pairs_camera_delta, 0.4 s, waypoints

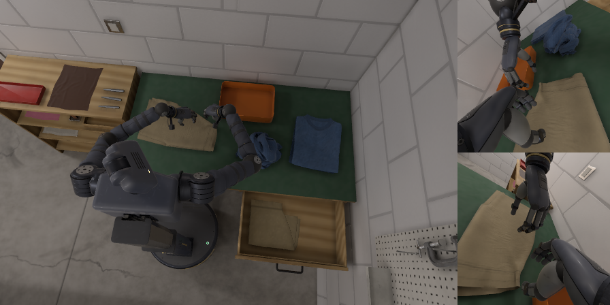R -100 -194 1626, -4 33 94, -83 -54 15, 50, tips 15 14 124, 21 79 126, 4 79 126, -13 80 122, -28 82 109. L -236 -173 1611, 2 35 94, -94 32 -10, 50, tips 15 -14 124, 21 -79 126, 4 -79 126, -13 -80 122, -28 -82 110. Base. Camera 2361, 0 -36 -93

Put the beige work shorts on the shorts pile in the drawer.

R: position x=+4 y=+10 z=+5 rotation rx=-1.3 ry=-7.7 rz=-26.6 grip=-1 thumb thumb_x=+0 thumb_y=+0 thumb_z=+0 index index_x=+0 index_y=+1 index_z=+0 middle middle_x=+0 middle_y=+0 middle_z=+0 ring ring_x=+0 ring_y=+0 ring_z=+0 little little_x=+0 little_y=-1 little_z=+0 | L: position x=+108 y=+116 z=-32 rotation rx=-0.9 ry=+7.9 rz=+23.5 grip=-1 thumb thumb_x=+0 thumb_y=+0 thumb_z=+0 index index_x=+0 index_y=+0 index_z=+0 middle middle_x=+0 middle_y=+0 middle_z=+0 ring ring_x=+0 ring_y=+0 ring_z=+0 little little_x=+0 little_y=+0 little_z=+0 | base forward=+0 left=+0 turn_left=+0.0
